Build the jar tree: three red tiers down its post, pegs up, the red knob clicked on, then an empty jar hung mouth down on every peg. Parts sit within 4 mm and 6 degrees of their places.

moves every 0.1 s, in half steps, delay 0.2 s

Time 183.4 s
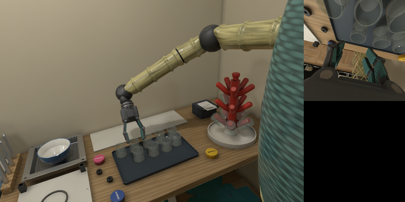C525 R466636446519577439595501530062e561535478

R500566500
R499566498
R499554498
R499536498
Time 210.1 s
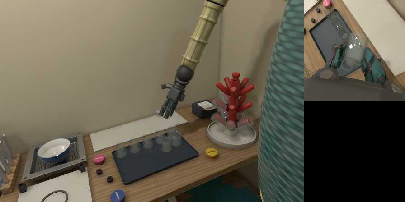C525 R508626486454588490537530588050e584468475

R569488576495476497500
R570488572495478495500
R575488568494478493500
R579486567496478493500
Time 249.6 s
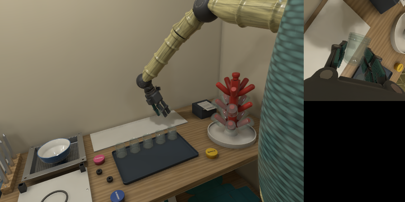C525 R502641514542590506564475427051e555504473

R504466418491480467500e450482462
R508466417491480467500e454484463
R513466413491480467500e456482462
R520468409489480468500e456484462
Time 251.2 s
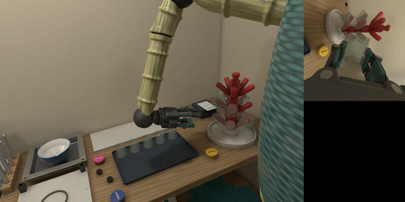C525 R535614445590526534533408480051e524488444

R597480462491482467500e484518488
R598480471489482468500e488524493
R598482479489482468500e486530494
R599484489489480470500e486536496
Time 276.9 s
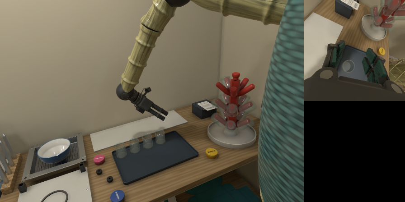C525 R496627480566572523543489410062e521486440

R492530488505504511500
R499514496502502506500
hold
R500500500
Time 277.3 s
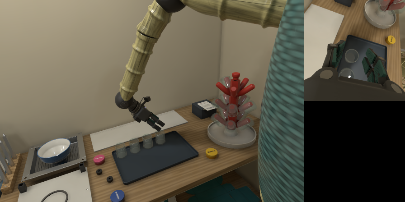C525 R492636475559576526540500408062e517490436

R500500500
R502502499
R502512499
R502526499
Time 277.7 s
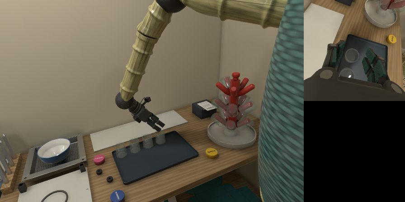C525 R492636475559576526540500408062e517490436

R500548500
R500564500
R499566498
R499554498e495548505
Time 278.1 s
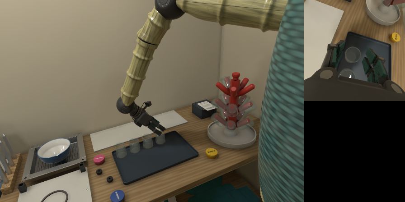C525 R492642475559576525540500408062e516496436

R500536500e500534508
R500520500
R499510498
hold
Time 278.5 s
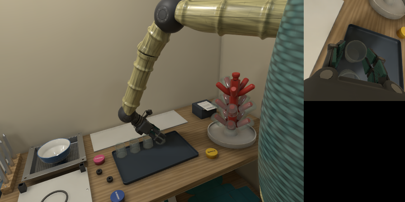C525 R492655475559576525540500408062e514507437

hold
hold
R500498500500500500479
hold
R500500500
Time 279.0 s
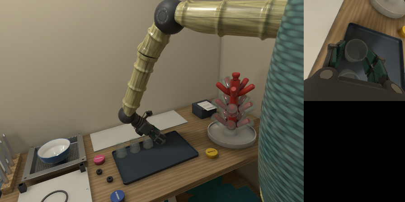C525 R492656475559576526540500408062e514508437

hold
hold
hold
R500486500
R500472500501500502500
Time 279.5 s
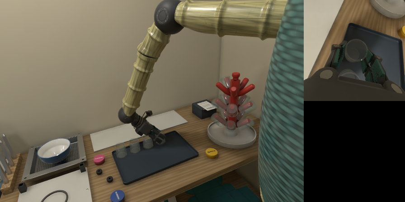C525 R492656475559576526540500408051e514508437

R500458500498500507500
R499454504494498514500
R496462516488496524500
R495476526486496531500
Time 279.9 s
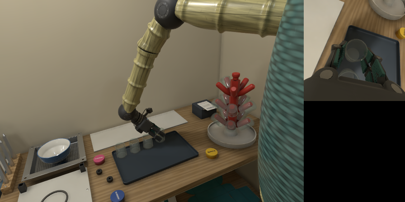C525 R492651475557578525540500408051e515502437

R493484535484496533500
R492486538482494534500
R490490540482494534500
R489490543482494534500e595492579
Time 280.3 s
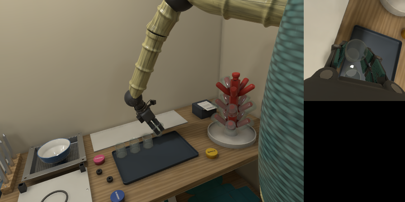C525 R491644481539590519543500410051e527489447

R490492544482494534500e605508585
R488494545481494534500e608518582
R488496545481492534500e611532579
R487496543480492533500
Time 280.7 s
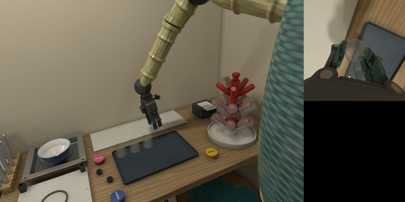C525 R488642489514599507548500412051e546487464

R487498543480492533500
R485500544480492533500
R485502542480492533500
R487504541478494533500
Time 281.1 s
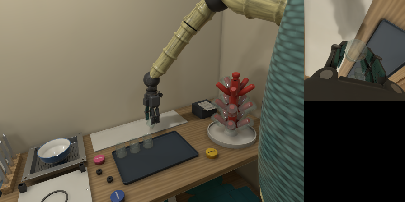C525 R485641499490599492553499415051e570496479

R488506539478494533500
R487508537478492533500
R487512535478492533500
R488516530478494531500
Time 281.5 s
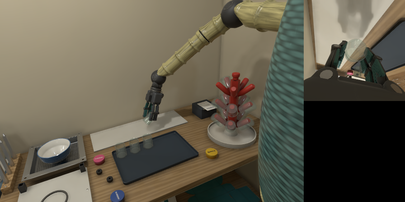C525 R482642508468591476558499418051e590516488

R489520526479494529500
R491526519479494529500
R494534510482496524500
R497540505486498518500
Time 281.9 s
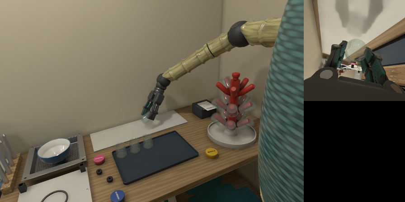C525 R479645515450577459563499422051e598538489

R498540501493498510500
R499540498
R499530498
R499516496
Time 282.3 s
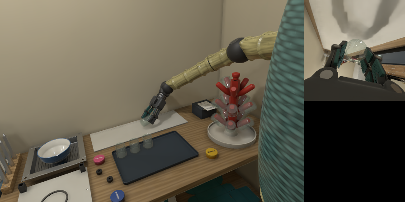C525 R479652517442565451565500424051e596554486

R499506498
hold
hold
R500502500500500500515
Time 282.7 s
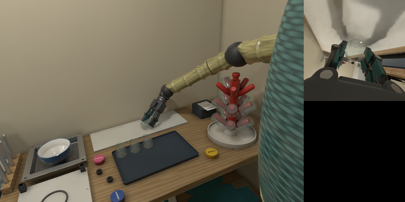C525 R479658517442564450565500424051e594558485

hold
hold
R499498498
R499496498501500498500
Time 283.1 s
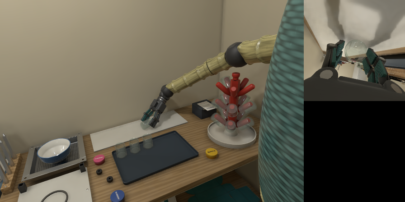C525 R479658517442564450565500424064e594558484

R499496498505500495500
R498498499509500489500
R497500497516500481500
R495498495520500476500
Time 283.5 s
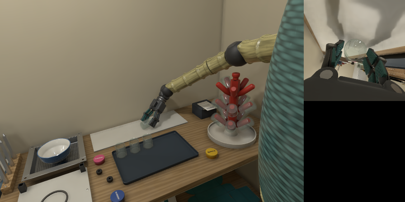C525 R479658517443566451565500424066e594556485

R496500493522500475500e475444507
R496500493524500473500e468444503
R496500495523500471500e451436497
R495498497523500471500
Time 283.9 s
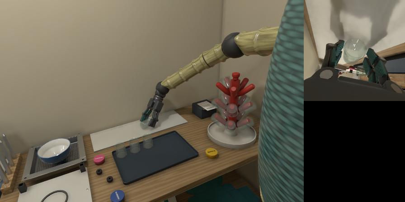C525 R478658516454580462565500424066e590546486

R495500497523500471500
R496498495525498472500
R497498497525498472500
R497500497523500471500
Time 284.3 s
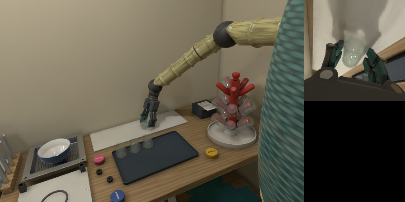C525 R477658516471592475564500424066e578532485

R495500495523500471500
R495500495523500471500
R495500495525500470500
R497500497525500470500e418486450
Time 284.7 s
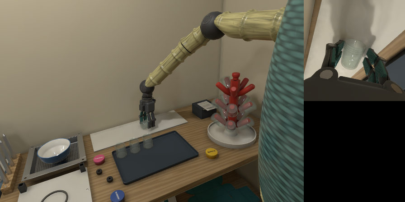C525 R476658515493600494565500424066e562522478

R495498495523500471500
R496500495523500471500
R496502495525500470500
R496502493525500470500
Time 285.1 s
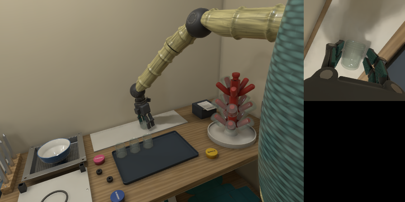C525 R476658515514598512565500424066e545518468

R496502493523500471500
R496500495524500473500
R496500495524500473500
R496502493523500471500
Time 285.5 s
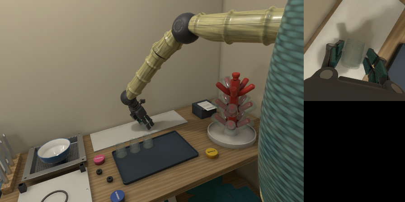C525 R475658514535589529564500423066e529522456

R494502493525500470500
R494502493524498473500
R496502493522500473500
R498502494517500479500
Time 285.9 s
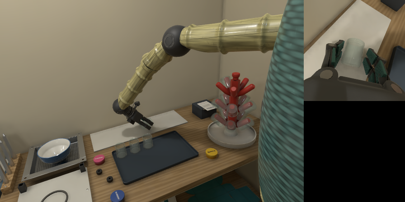C525 R474658514552574544564500423066e519532444

R498502494510500485500
R499500496506500492500
R501502496503500497500
hold
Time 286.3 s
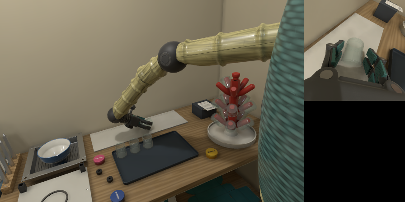C525 R473657513562559552564500424066e515544436

hold
R500500500500500500475
hold
hold
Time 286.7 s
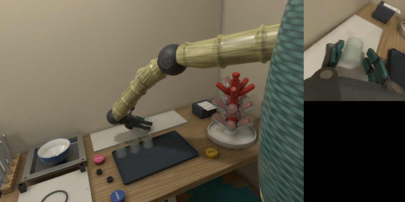C525 R473658513563557553564500424066e514545435

hold
hold
hold
R500488500e502488508
R502474499
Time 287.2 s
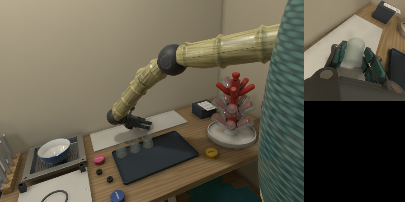C525 R473658513563557553564500424051e514545435

R506454498500502506500
R515438494500506515500
R530424489500510521500
R546418485498512523500e535350542
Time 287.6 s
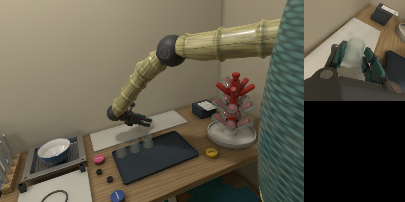C525 R474651512561559553564503423051e514537437

R555414481498514523500e547352543
R557416482498514521500
R557420480495514520500
R559418480495514520500
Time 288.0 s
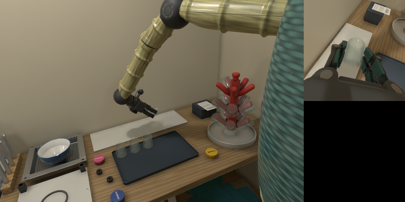C525 R483635510555568549557512419051e520505444

R561420481497514518500
R564420482495514518500e570392514
R563422480495514518500e579396515
R563422478494514516500e582402510
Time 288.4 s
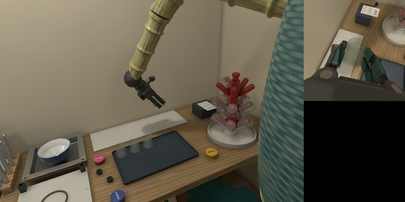C525 R497616505547578542546519413051e531477446

R564424478494516516500e585410507
R567426479494516516500
R569428479492516517500
R571430478492518517500
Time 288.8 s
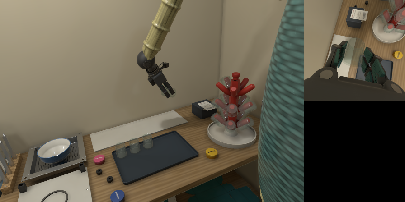C525 R510601501540585535535521409051e549455448

R575434477492520515500e609434505
R577436477490520515500
R580442476490522515500
R585450476489524513500
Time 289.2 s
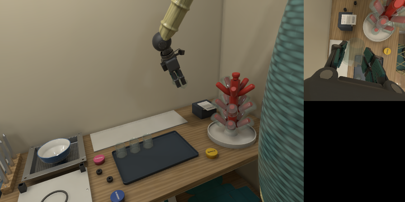C525 R527584495532592524518519404051e571438448

R587460476489526513500e621466504
R591474477489528511500e620478506
R588498480490528509500e598492508
R576518483490524509500e574502511
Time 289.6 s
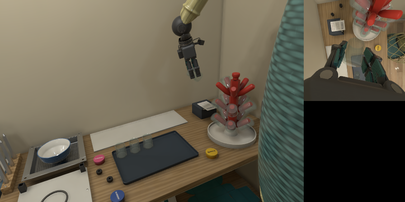C525 R546574490524596512499513401051e598427448

R553524489493516506500e544506510
R530518496496510501500e521508509
R510508497e505504505
Re501502502
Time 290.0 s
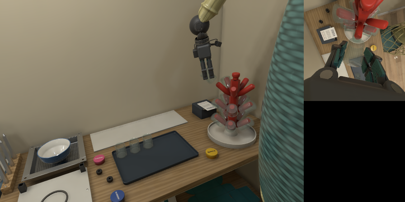C525 R560577487519598504484507402051e615426450

R500498500
hold
R502500499
R506506498
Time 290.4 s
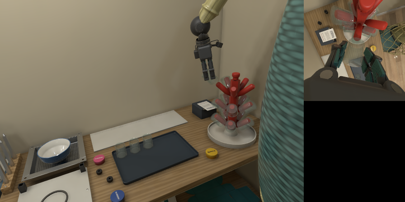C525 R561579487520598502482506402051e615427451

R513514496
R526526497502500499500
R538536496
R542540493
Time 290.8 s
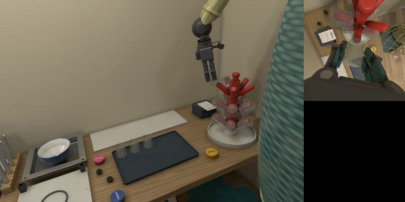C525 R563580487520598502482506402051e615428451

R536540494e500514516
R526534495
R517528495
R510520497
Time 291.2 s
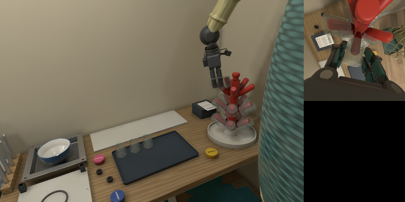C525 R572590486520598503482507402051e615430453

R504512499
R501504498
hold
hold
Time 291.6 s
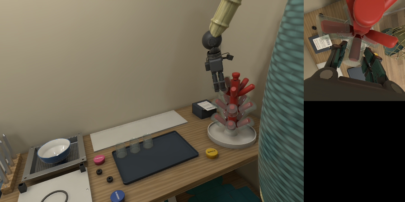C525 R574594485520598503482507402051e613432455

hold
R500498500500500500512
hold
hold
hold
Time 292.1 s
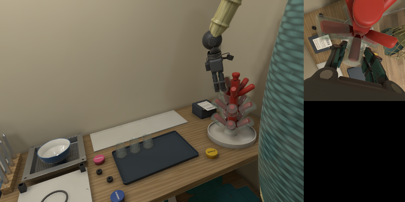C525 R574594485520598503482507402051e613432455

R498500499
hold
hold
hold
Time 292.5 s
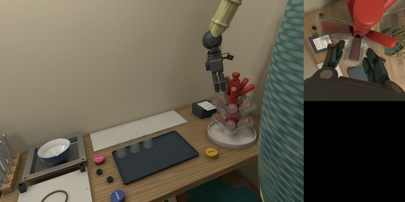C525 R574594485520598503482507402063e613432455

R494488500
R485472500
R473450501
R463434500499500502500e533478478
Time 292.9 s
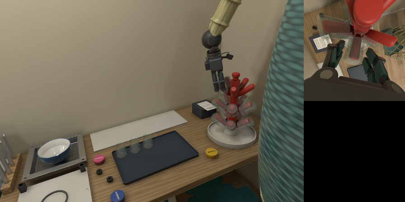C525 R573593486520598503482507402063e613431455

R443426497497498513500e559482481
R430430495497496526500e576492489
R419446493496494532500e571506503
R407466488498494536500e557520517
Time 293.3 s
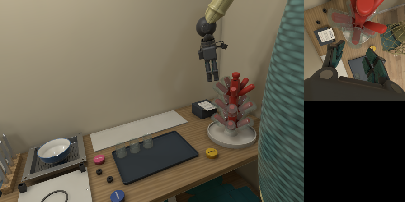C525 R563578485513599502483505402063e620427451

R401486486498494536500e539532527
R400502482496494537500e522540535
R401516482496496538500e509544541
R403526481498496538500e496546545
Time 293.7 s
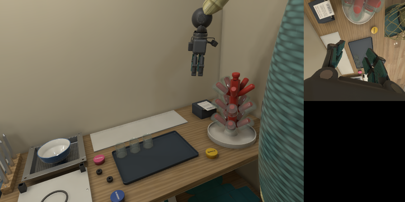C525 R543572483487599500487499401063e632430453

R405538479498496538500e482552547
R407548478498496538500
R411556479500496537500
R416560480501498535500
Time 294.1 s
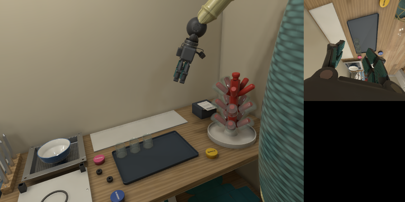C525 R522578479461592498491494401063e630440462

R420566481501498533500
R424570482500498531500
R431576482502498531500
R435580483504498528500
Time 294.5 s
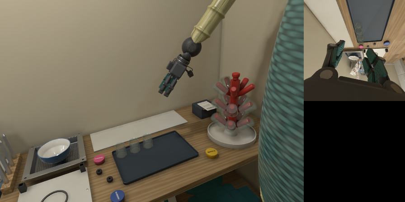C525 R503591475440580497495493400063e616450470

R439584484503498526500
R444588485505500526500
R453592486505500524500
R457592487506498521500
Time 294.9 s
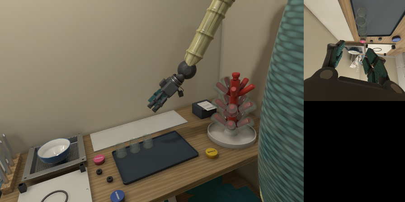C525 R489609472425566498498494400063e596465476

R468590488508500521500
R477584492507500517500
R488564495505500511500
R497540497502500508500
